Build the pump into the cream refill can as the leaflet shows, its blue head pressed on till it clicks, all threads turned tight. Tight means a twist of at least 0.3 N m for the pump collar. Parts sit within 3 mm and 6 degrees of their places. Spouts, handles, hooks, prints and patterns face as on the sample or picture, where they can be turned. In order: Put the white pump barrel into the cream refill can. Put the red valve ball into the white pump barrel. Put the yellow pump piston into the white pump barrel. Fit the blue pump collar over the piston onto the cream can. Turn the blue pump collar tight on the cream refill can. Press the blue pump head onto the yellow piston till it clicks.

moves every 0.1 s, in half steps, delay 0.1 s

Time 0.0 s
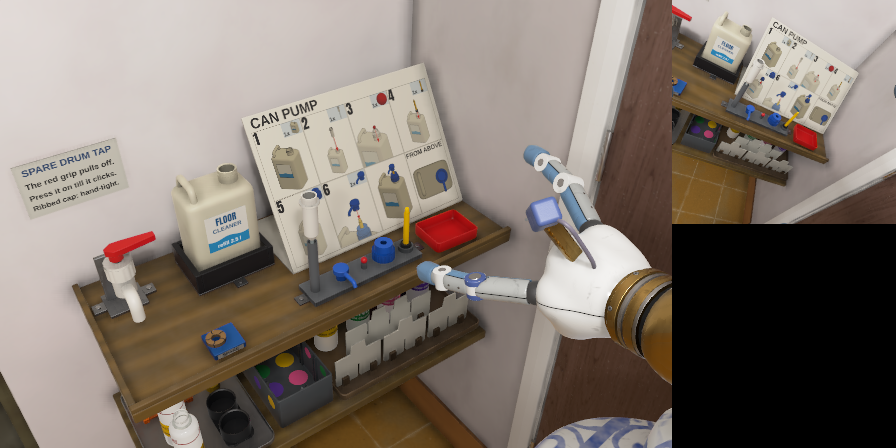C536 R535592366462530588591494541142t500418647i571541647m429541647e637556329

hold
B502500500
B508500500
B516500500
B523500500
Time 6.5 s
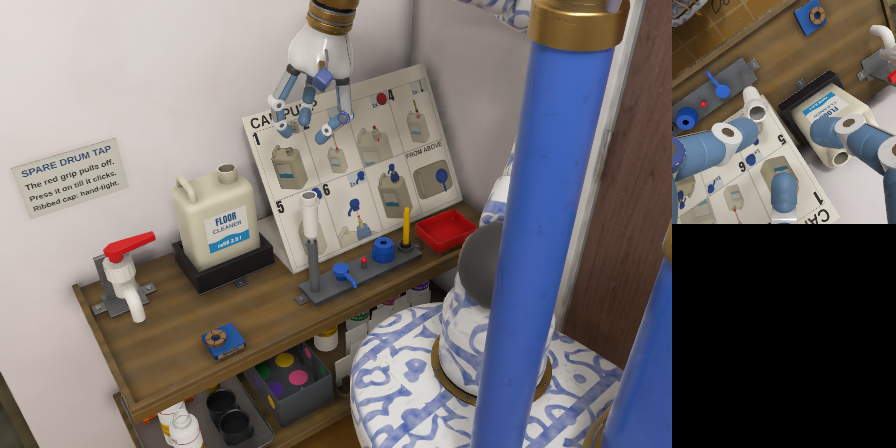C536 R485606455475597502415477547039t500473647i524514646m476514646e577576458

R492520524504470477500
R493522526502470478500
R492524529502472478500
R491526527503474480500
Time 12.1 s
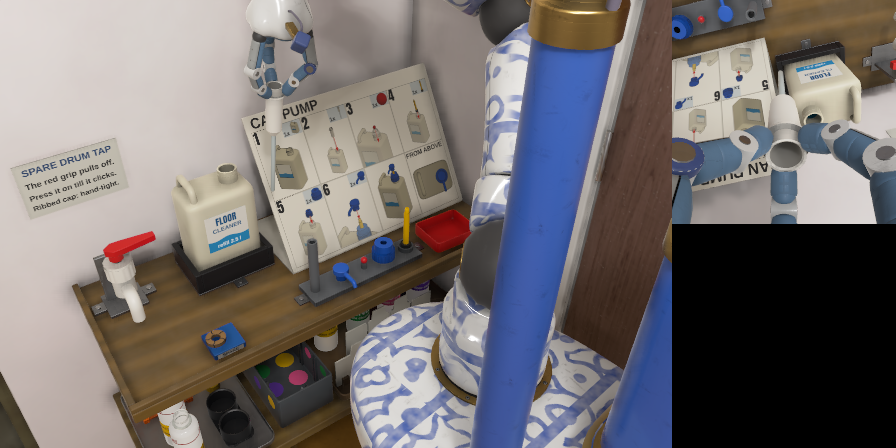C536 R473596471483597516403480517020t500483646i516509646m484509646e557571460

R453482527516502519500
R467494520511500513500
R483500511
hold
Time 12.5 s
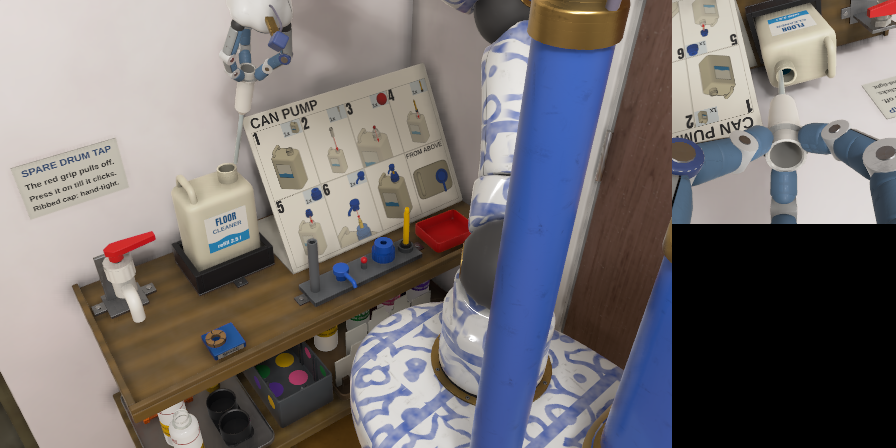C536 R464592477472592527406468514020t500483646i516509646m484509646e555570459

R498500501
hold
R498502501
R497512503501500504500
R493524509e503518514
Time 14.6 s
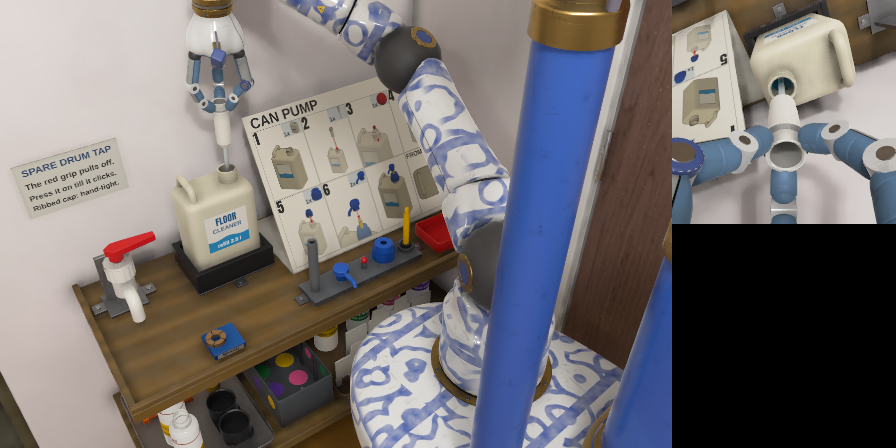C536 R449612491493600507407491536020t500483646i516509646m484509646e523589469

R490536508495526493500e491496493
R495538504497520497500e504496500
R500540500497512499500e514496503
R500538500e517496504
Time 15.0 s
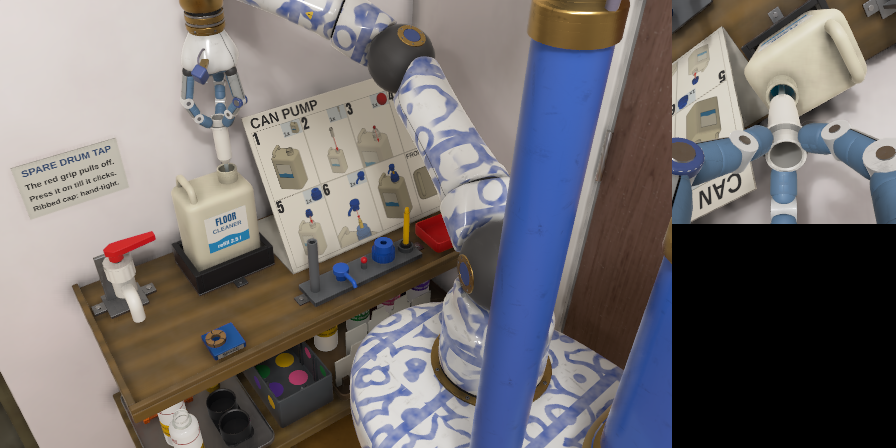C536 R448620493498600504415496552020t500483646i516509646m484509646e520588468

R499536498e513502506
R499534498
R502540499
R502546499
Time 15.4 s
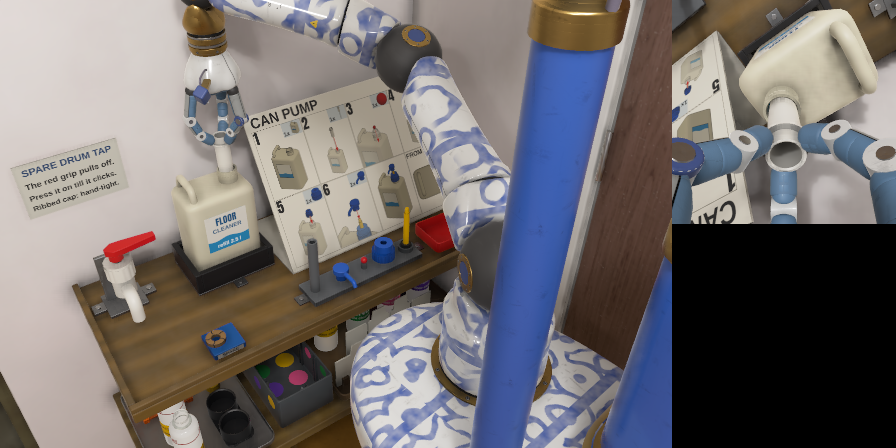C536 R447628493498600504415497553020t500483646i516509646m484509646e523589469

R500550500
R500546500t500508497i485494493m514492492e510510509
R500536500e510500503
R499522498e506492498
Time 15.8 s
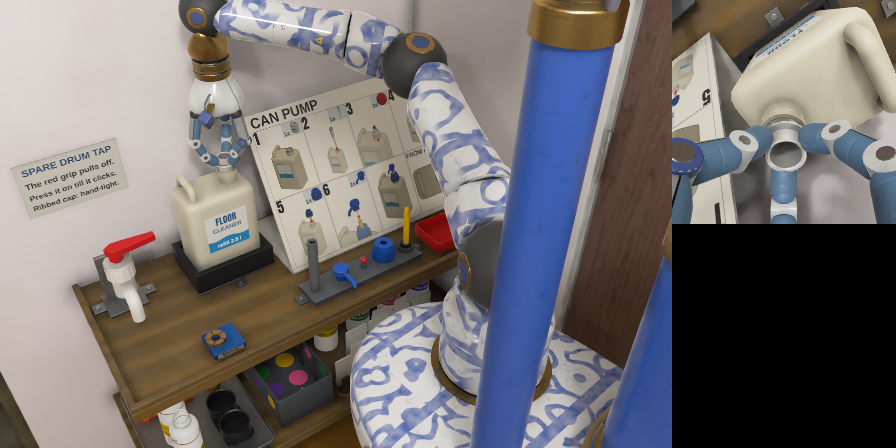C536 R448638493498600503415497553020t500483646i516510646m484509646e525593472

R499510498e504498499
hold
R500502500
hold
Rt500506497i489495494m511494494
Rt500502499i496498498m504498498
Rt500499500i501500500m499500500
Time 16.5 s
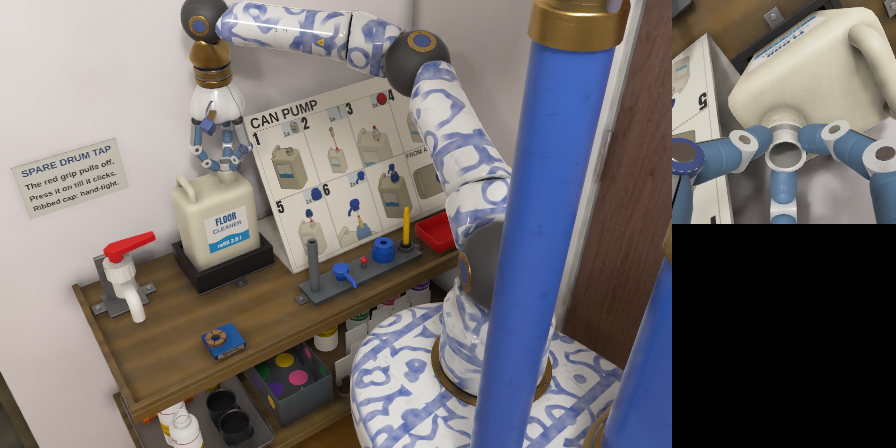C536 R448641493498600504415496553021t500483646i516510646m483509646e526592471

Rt500499500i501501500m499501500
Rt500498500i502501500m498501500
Rt500497500i502501500m498501500
Rt500494500i505503500m496503500
Rt500493500i503502500m497502500
Rt500496500
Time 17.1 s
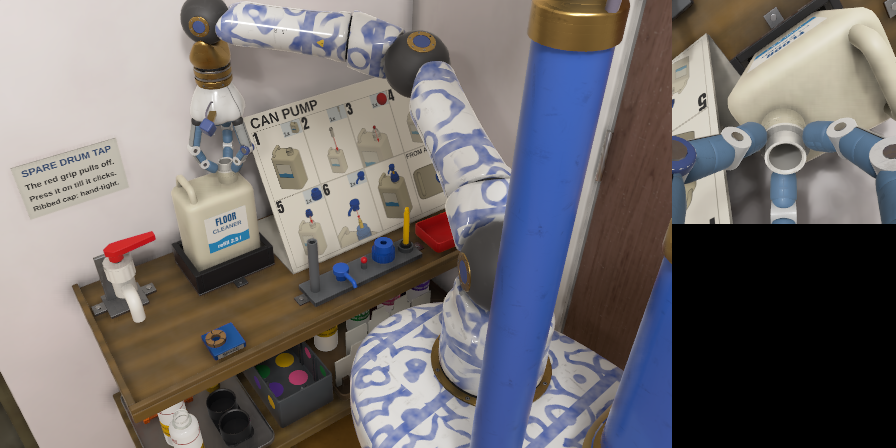C536 R448641493498600503415496553030t500478646i520512646m479512646e526592471

Ri501500500
R500498500
R500488500
R501476497t500502500i498499500m502499500
R505476491501504502500t500504500i496498500m504498500
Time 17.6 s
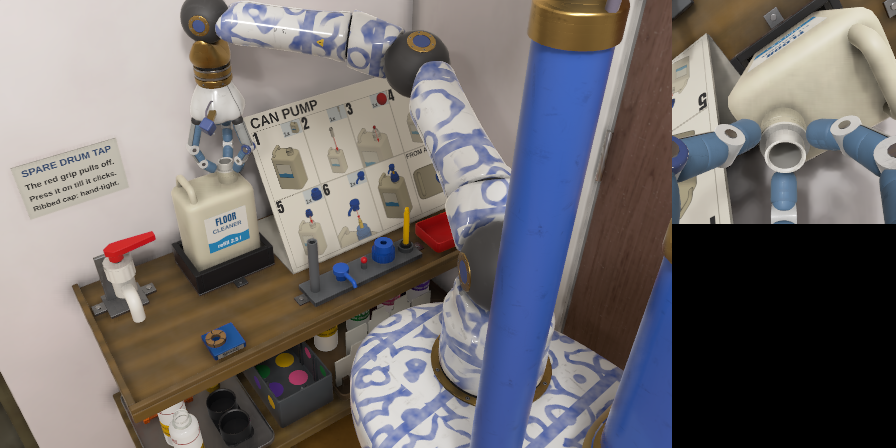C536 R448640493498600503415496553034t500475646i522512646m478513646e526592471

R513482484501508504500
R528488478505516507500t500501500i499499500m501499500
R540492471506524510500t500504499i494497498m506497498
R548496470508528514500t500501500i499499500m501499500
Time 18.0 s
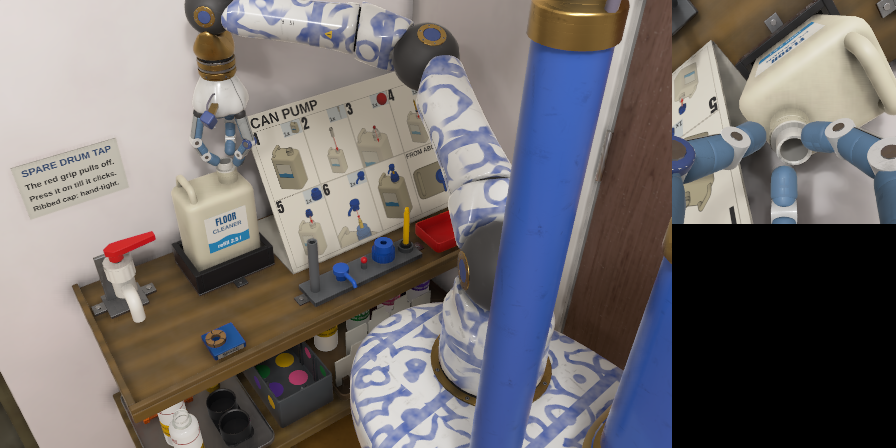C536 R450636490495600505419493558027t500478646i518511646m481511646e531589471

R549500476507530517500t500504499i494497498m506497498
R547506482507530517500t500500501i501501501m499501501
R544506487506530515500t500502499i497499499m503498499
R542508488506530515500t500499501i503501501m497501501
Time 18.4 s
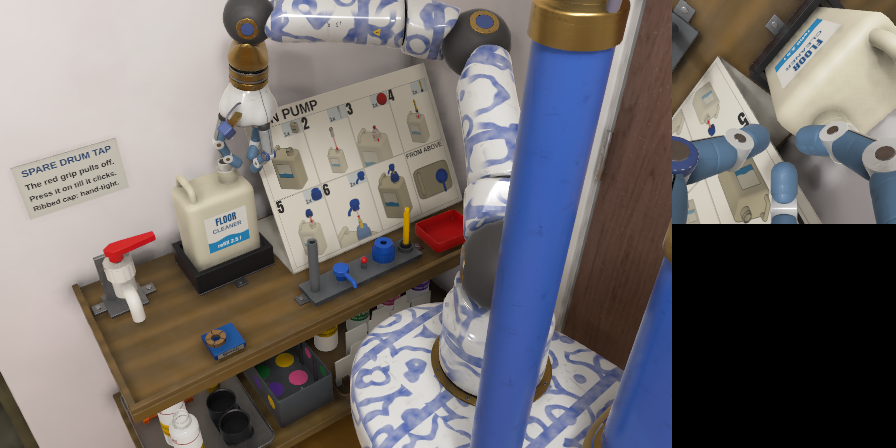C536 R460637485486598514434480573019t500481646i515509645m485509645e549584470

R543508489506530515500m498501501
R546508491506530515500
R548510492508530514500i501501501
R551514493508530514500
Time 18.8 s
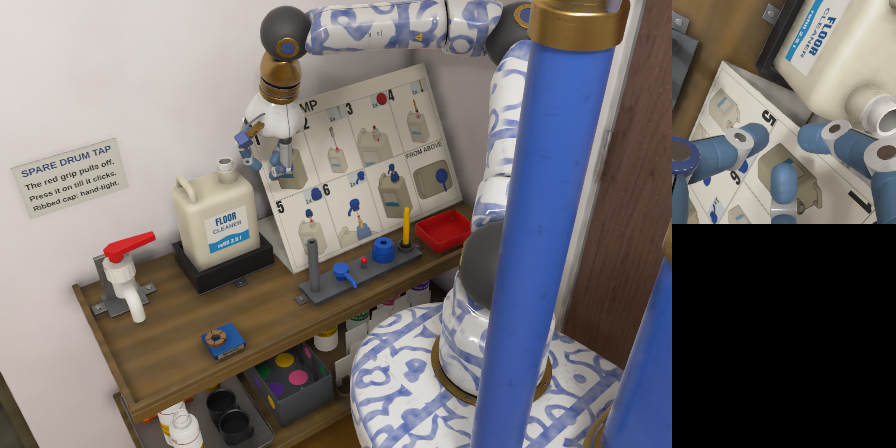C536 R469638482479595522454470584023t500480647i517509646m483510646e563581467

R551514493506528515500
R545512495504522511500
R533510498502514506500
R516506498501506502500
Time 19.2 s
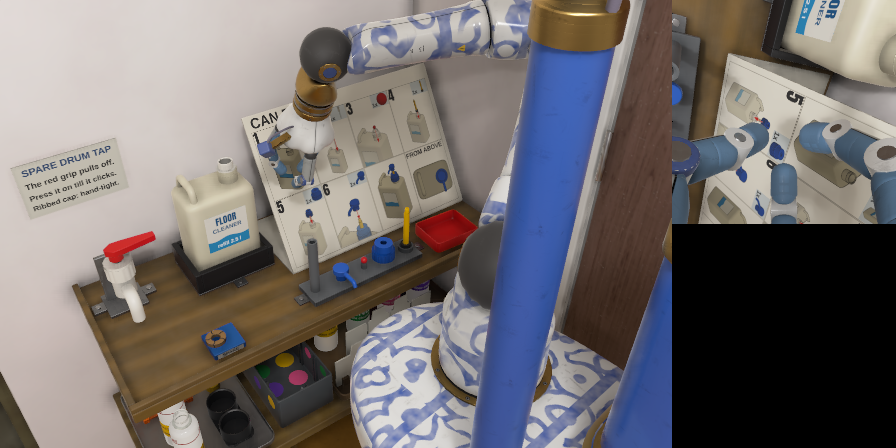C536 R479641481474591532475462589023t500480647i517510647m483510646e576579461

hold
hold
hold
R501500502
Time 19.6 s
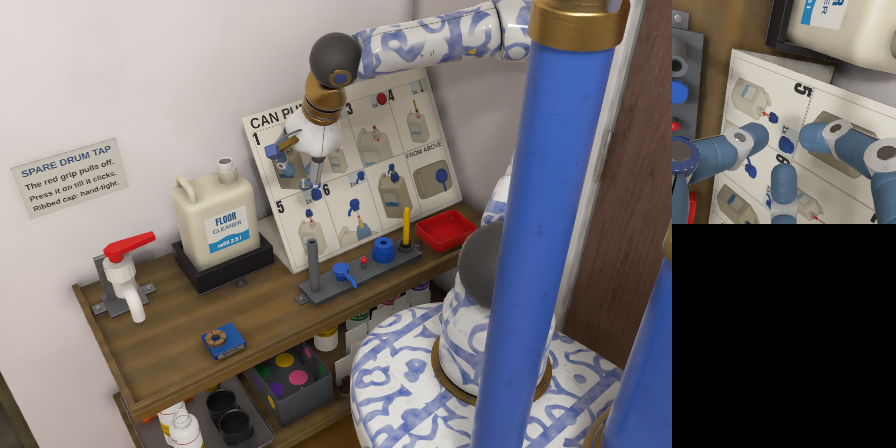C536 R481642481474591533478461589023t500480647i517510647m483510646e578579460

R504500505 B500502500
R507500508 B500505500
R510500509 B500508500
R513498512 B500510500
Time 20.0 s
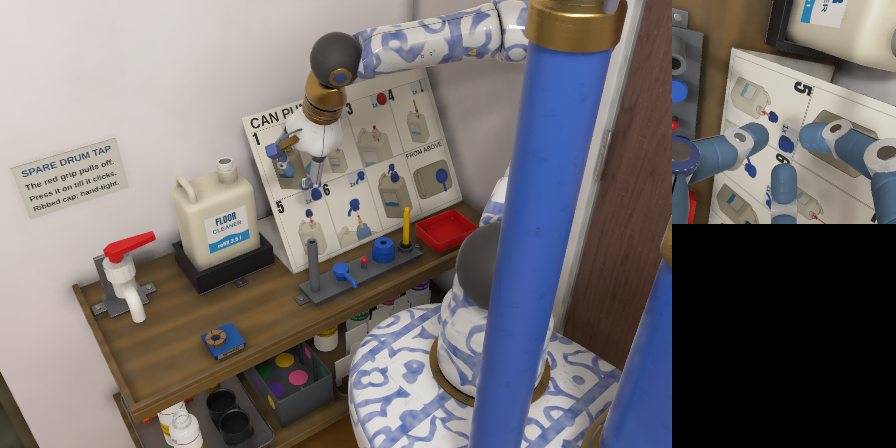C536 R481642481474591533478461590023t500480647i517510647m483510646e578579459

R518498514 B500511500
R521500515 B500513500
R522500517 B500514500
R523500519 B500516500
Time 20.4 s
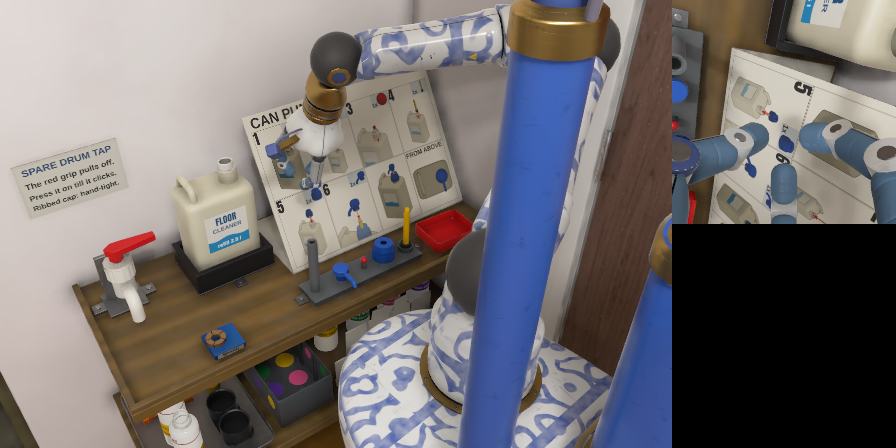C536 R482642481475591533478461590023t500480647i517510647m483510646e578581455

R523500519 B500516500
R523500521 B500516500
R523498519 B500515500
R523500519 B500514500
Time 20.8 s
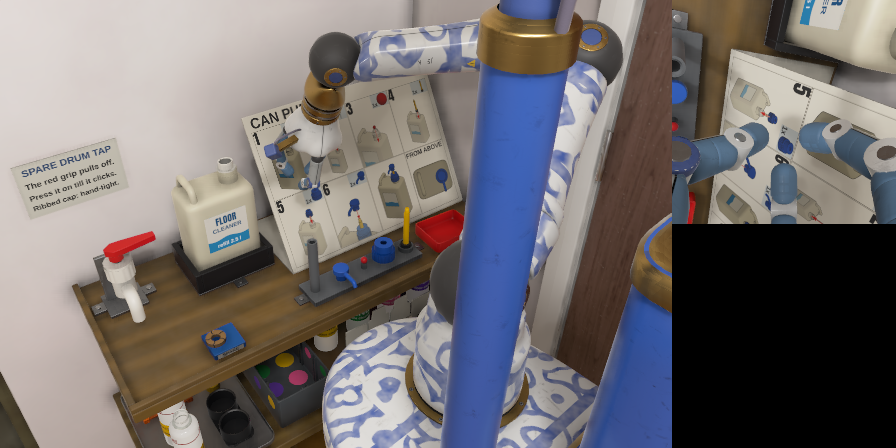C536 R481642481475591533478461590023t500480647i517510647m483510646e577583449

R520500518 B500513500
R517500515 B500512500
R513498512 B500509500
R512498508 B500507500
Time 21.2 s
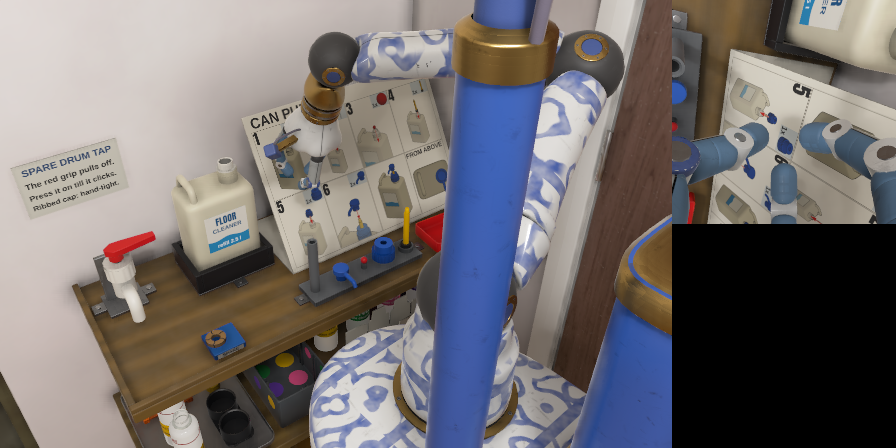C536 R481642481475591533478462590023t500480647i517510647m483510646e577584444

R509500505 B500505500
hold
hold
hold
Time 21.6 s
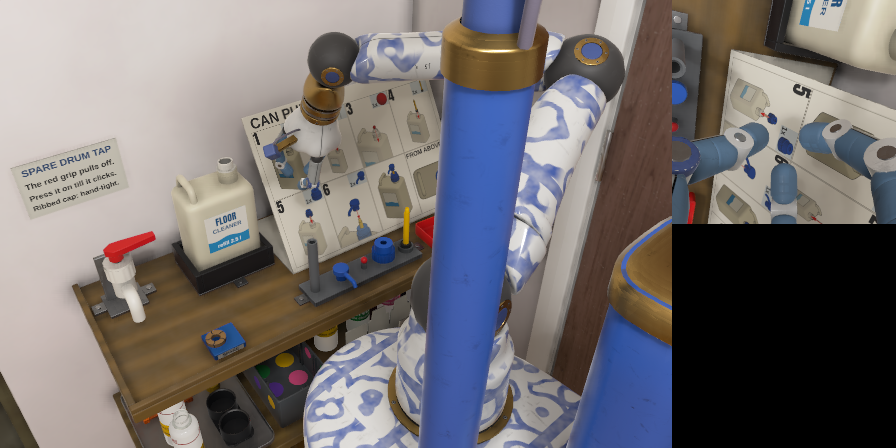C536 R481642481475591533478461590023t500480647i517510647m483510646e576585442

hold
hold
R508512499497504499500
R519526499495510498500
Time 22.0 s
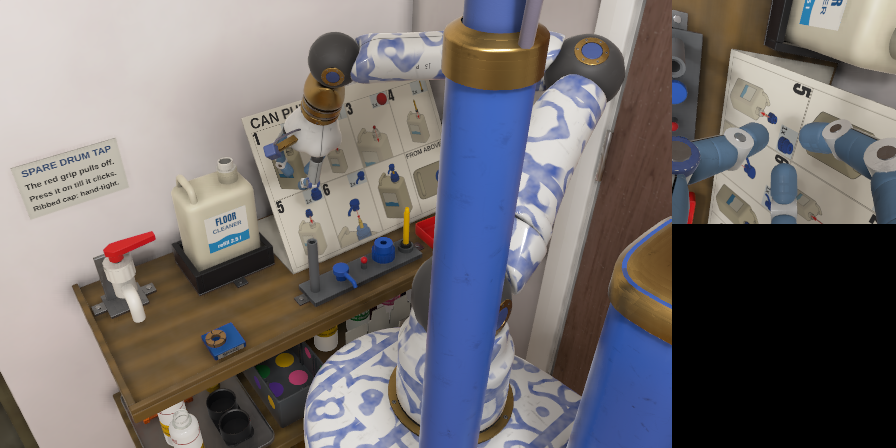C536 R481642481475591533478462590023t500480647i517510647m483510646e576585442

R529542497490520497500
R533550498485528495500
R533552498483532494500
R532548498483534494500
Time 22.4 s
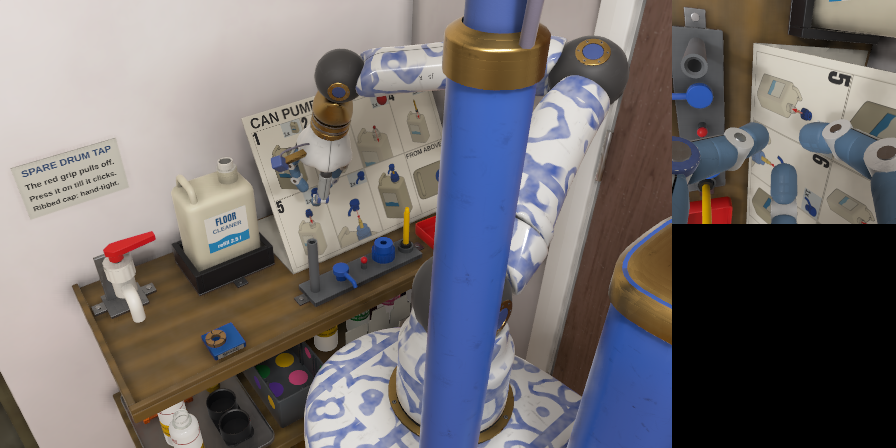C536 R488651480482594528492470595023t500480647i517510647m483510647e577585442

R532544498483534494500e495508509
R530542499483534494500e495510510
R528544500483534494500e494510511
R527544498483532494500
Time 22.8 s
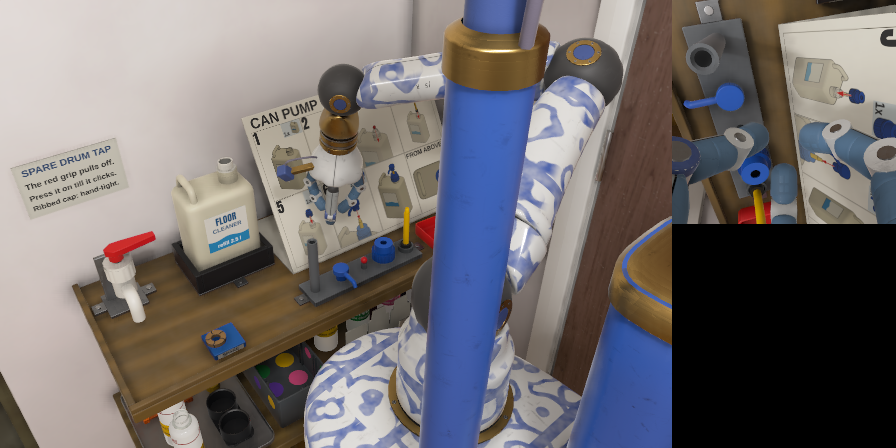C536 R495661480492598520515482597023t500480647i517510647m483510647e576586443

R529544497483532494500
R532546498483532494500
R534550499483532494500
R536552499485530495500
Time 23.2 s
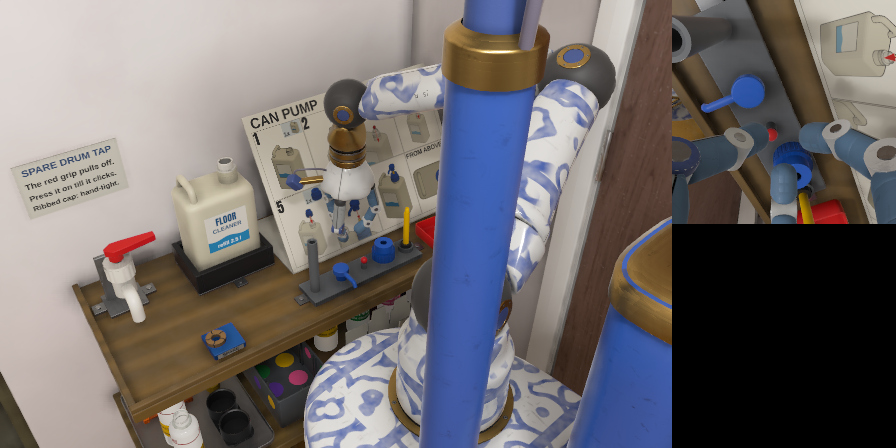C536 R502671479499600508538493592023t500480647i517510647m483510647e575589446

R530544499488524496500
R523532499492514497500
R513516499497506499500
hold
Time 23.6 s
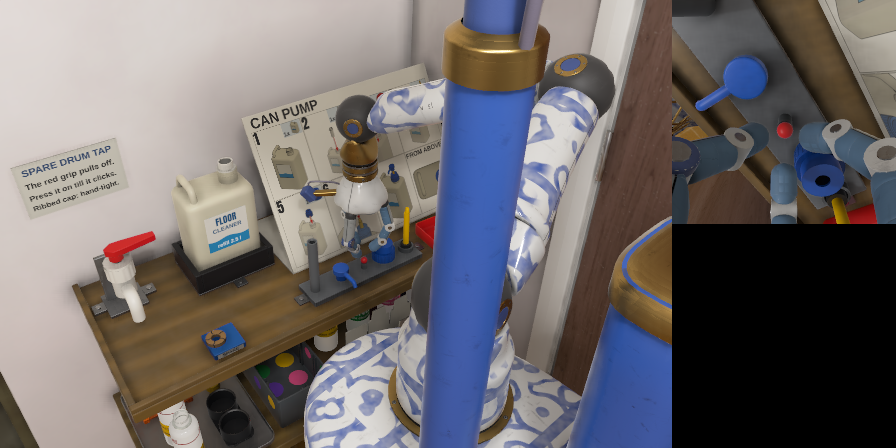C536 R508680479502600500551499586023t500480647i517510647m483510647e576593447

hold
hold
R500508500
R500516500
R501526502501500502500
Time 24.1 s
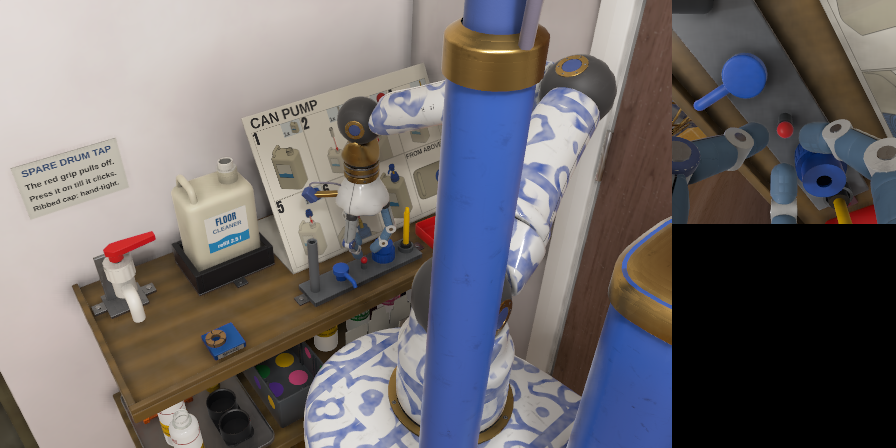C536 R508680479502600500551499586023t500480647i517510647m483510647e577593447

R500530500
R500524500
R500516500
R500508500
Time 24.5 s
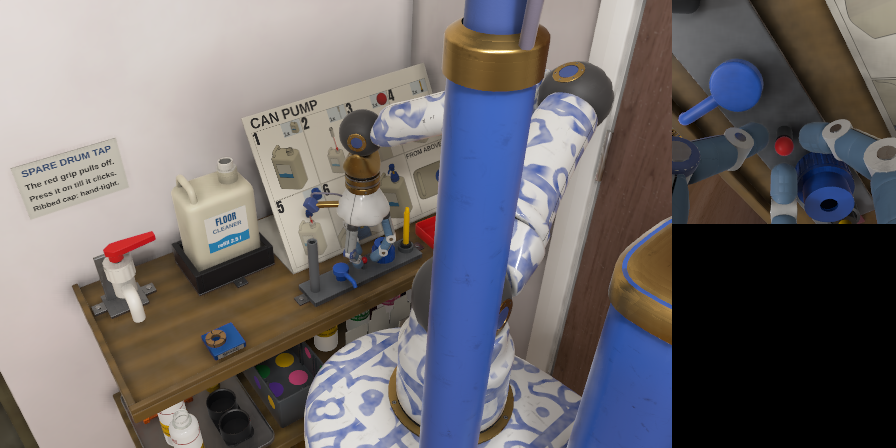C536 R508685479501600501551499586023t500480647i517510647m483510647e577596448

hold
hold
Rt500503500i497498500m502499500
Rt500505500i495497500m504498500
Rt500505500
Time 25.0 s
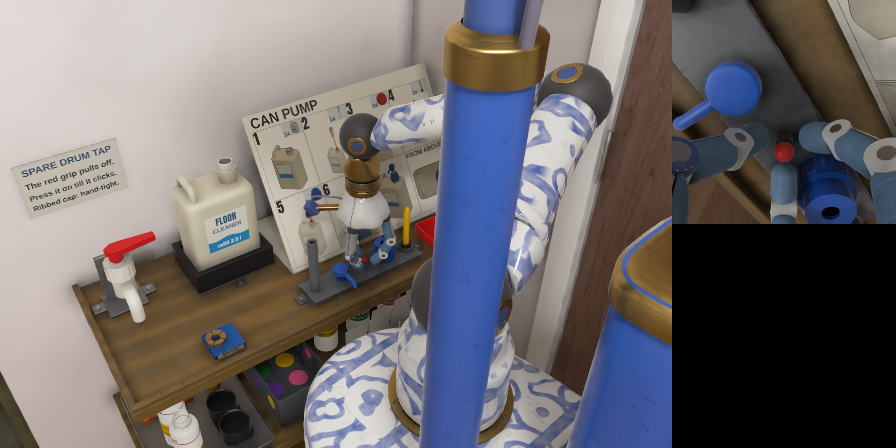C536 R508687479501600501551499586022t500481647i517510647m483510647e577597449

Rt500505500i495497500m504497500
Rt500505500i495497500m504497500
Rt500505500i495497500m504497500
Rt500501499i498499499m501499499
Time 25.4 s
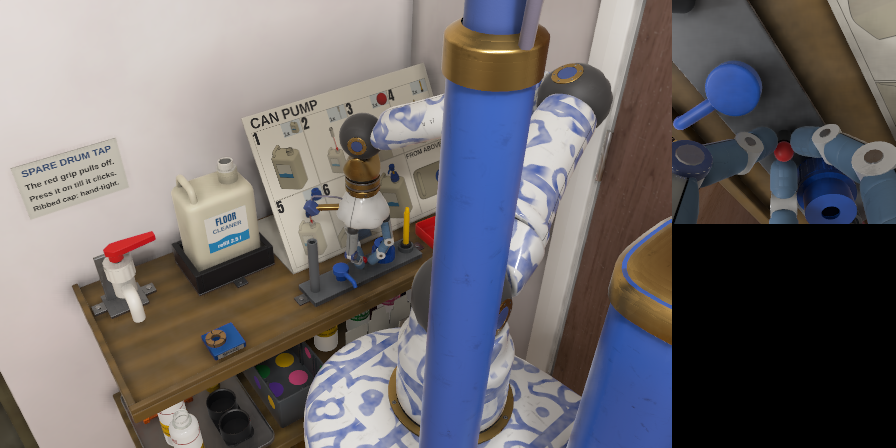C536 R508687479501600501551499586011t500487647i511507647m487507647e577597449

Rt500504497i494497496m505497496
Rt500506496i492495494m508496495
Rt500506497i493496495
Ri493496497m507497497
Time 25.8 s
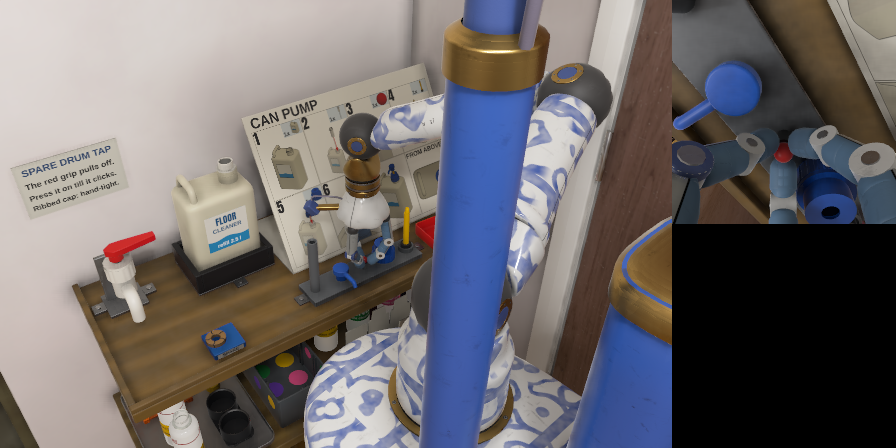C536 R508687479501600501551499586009t500488646i510506646m488506646e577597449

Rt500505498
hold
R500498500
R500488500
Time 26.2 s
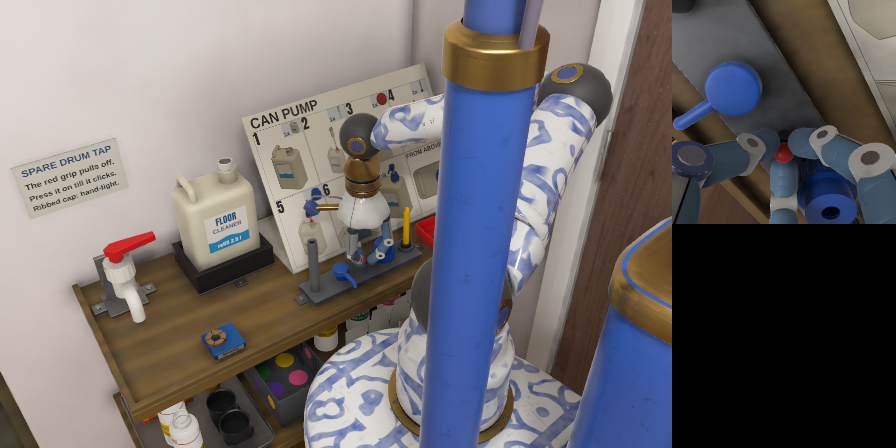C536 R508687479501600501551499586009t500488646i510506647m488507646e577597449

R500476500
R496466501504500500500
R490462502507500502500
R479454506515500505500
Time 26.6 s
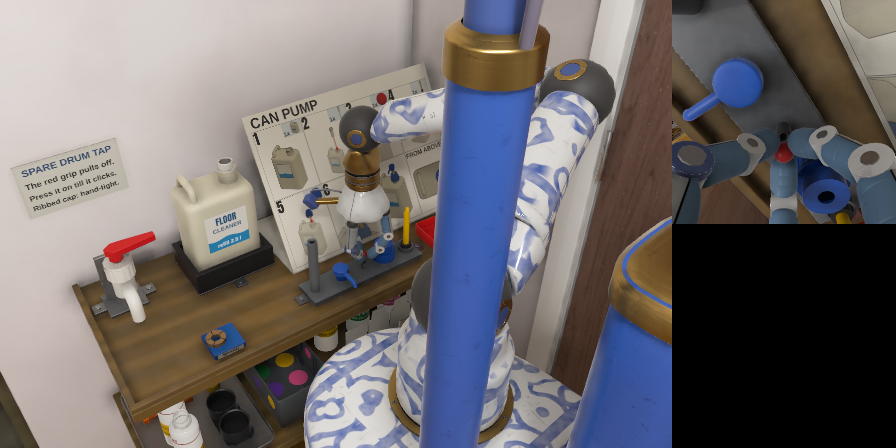C536 R508683479501600502551498586009t500488646i510506647m488507646e577594447

R469448510525500509500
R465446509530500512500e505468479
R463446510533502513500e505470479
R462446513534502515500
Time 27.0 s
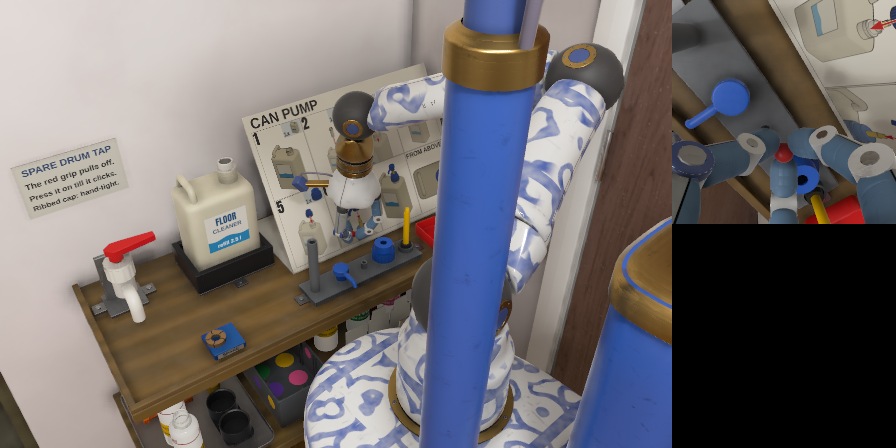C536 R502672481495598518551487585009t500488646i510506647m488507646e577588443

R459446512532500515500
R451438513528500517500
R442430516522500517500
R432426518512498515500e473484508
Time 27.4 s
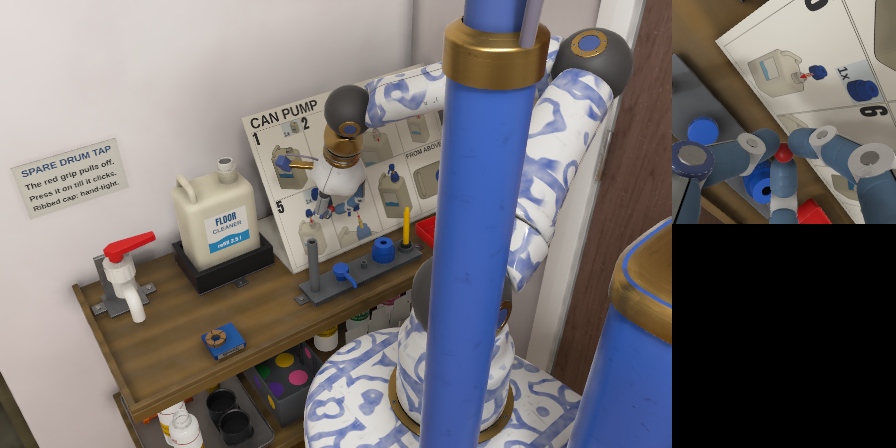C536 R492660484485591540554474580009t500488646i510506647m488507646e577581439

R426426520502498510500e459490521
R425430521490500502500e440490532
R423434522481500497500
R426446519473498491500
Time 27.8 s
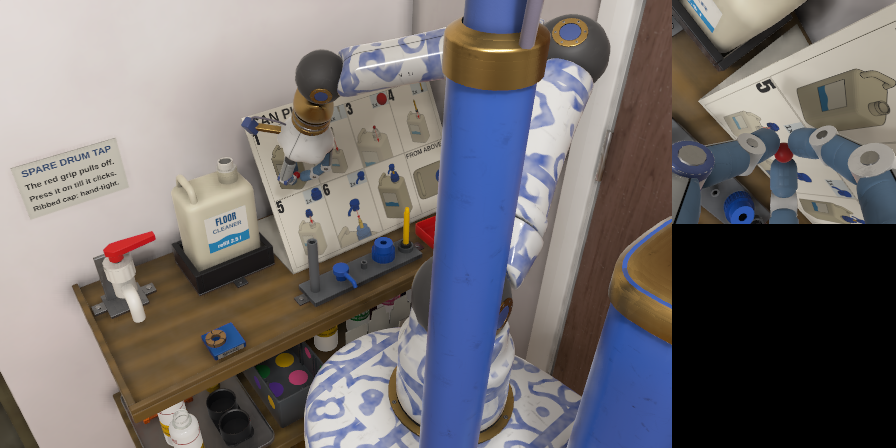C536 R477644489479589542555476580009t500488646i510506647m488507646e568578443

R433458516469498486500
R436466512468500485500
R435472510472500483500
R433480509474500482500
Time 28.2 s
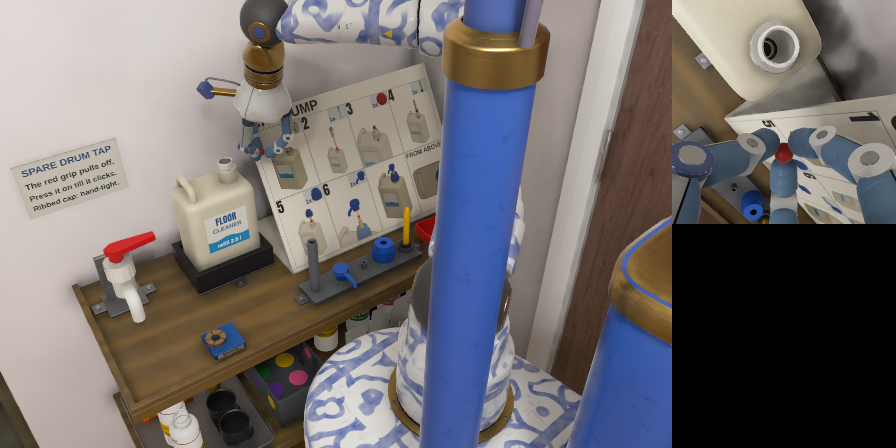C536 R463634492487597521554489584009t500488646i510506647m488507646e547578452

R433486509476500482500
R446494506482500486500
R464500501490500491500
R483500500
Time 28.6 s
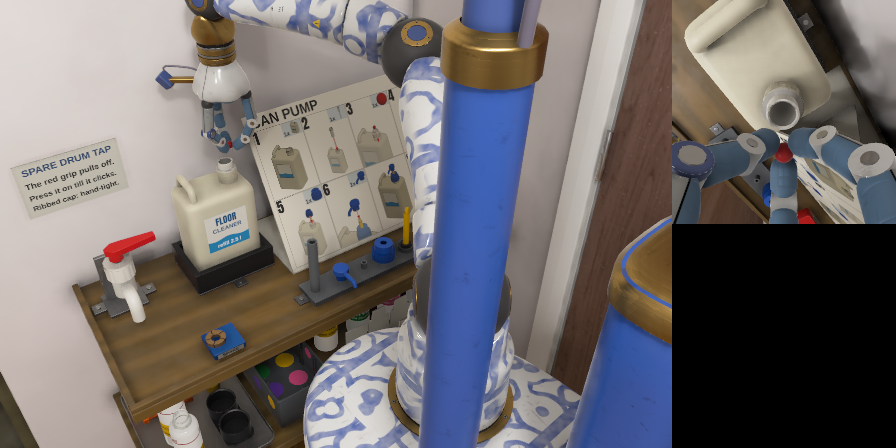C536 R450631493499600503553498585009t500488646i510506647m488507646e522583456

Ri493495495m506496497
hold
hold
hold
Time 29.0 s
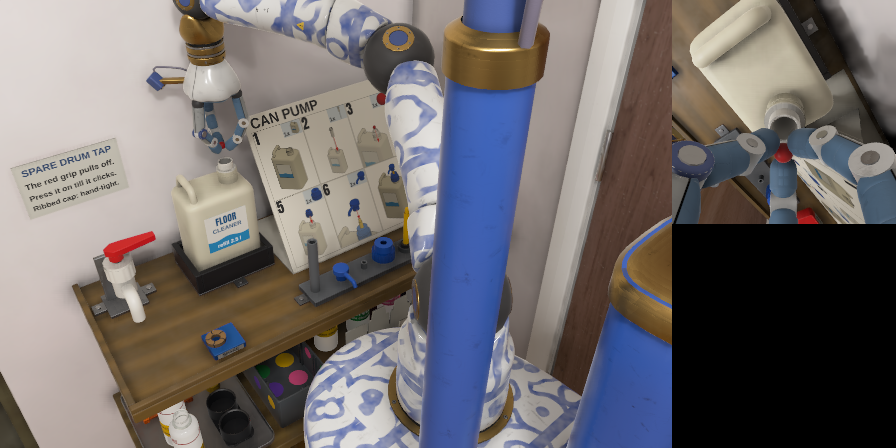C536 R447632493500600502553498585008t500488646i510506646m488506646e518584456

R500510500
R500520500
R501526502498502501500
R503524501t500504499i495497498m505497498
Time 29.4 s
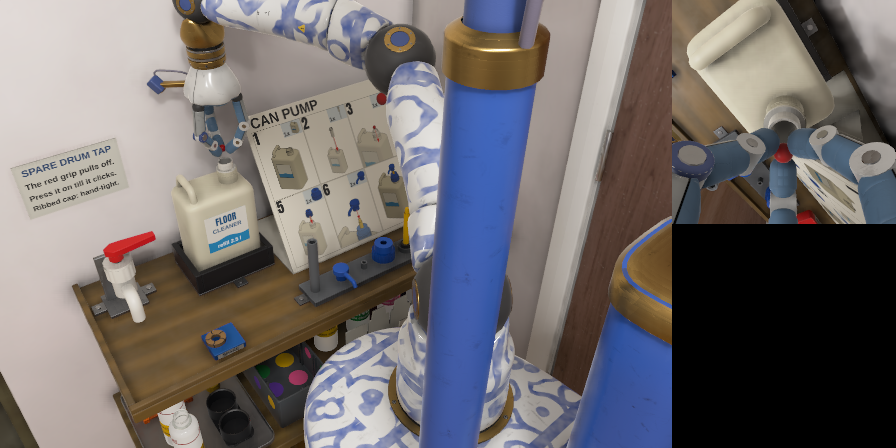C536 R447634493500600502553498585008t500488646i510506646m488506646e519585457

R502514499t500501499i498499499m502499499
Rt500499500i501500500m499500500
R500500500i501501500m499501500
R500500500t500498500i502501500m498501500
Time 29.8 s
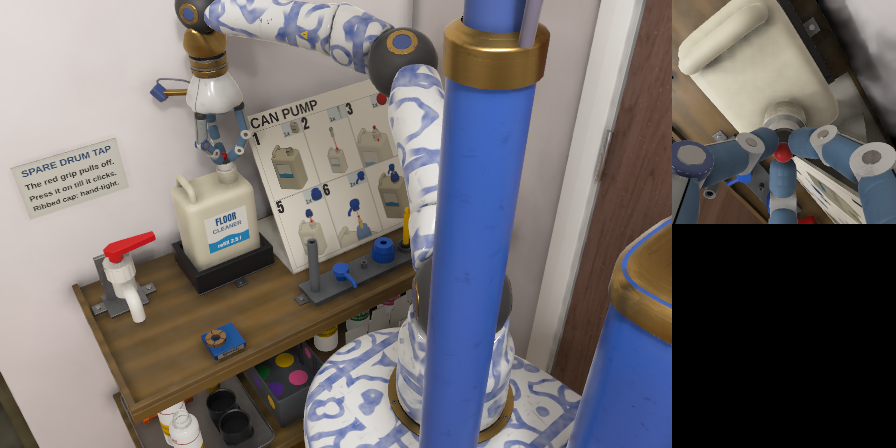C536 R448637493500600501554499584010t500487647i511506647m487507647e520586458

Rt500498500m498501500
Rt500497500i502501500m497502500
Rt500497500i503502500m499501500
Rm499501500
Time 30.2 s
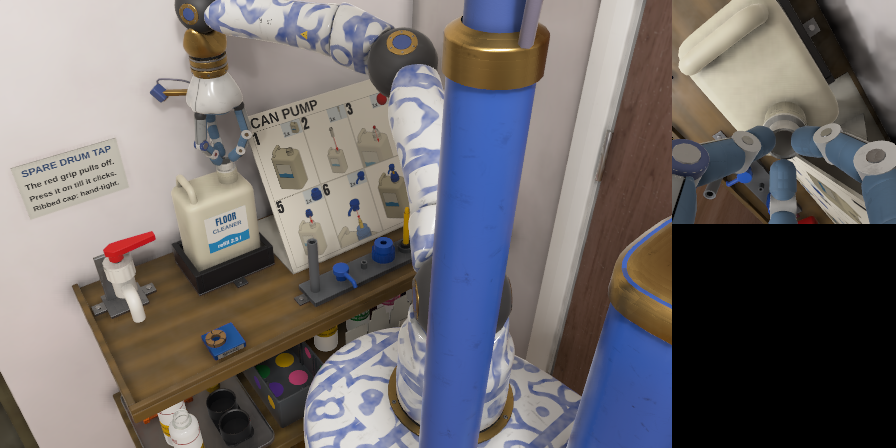C536 R448637493500600501554499584015t500484647i513507647m485508647e520586458

hold
hold
hold
R502492499501500502500t500498500i502501500m498501500
R507484497503502501500
